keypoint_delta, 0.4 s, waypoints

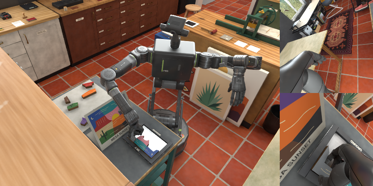R -34 1150 816, -27 92 -29, 62 39 67, 20, tips 15 23 124, 15 71 125, 6 43 74, -10 40 66, -22 39 59. L 564 872 908, 0 100 0, 14 0 99, 96, tips 15 12 123, 21 -106 124, 4 -106 125, -13 -107 122, -28 -104 102. Base. Camera 1913, 1 68 73, 100 -1 0

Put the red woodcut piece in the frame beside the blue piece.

R498496498498500498508504509t500493500i500507501m500500500r500500500l501501499 L500500500500500500500500500 B500500500
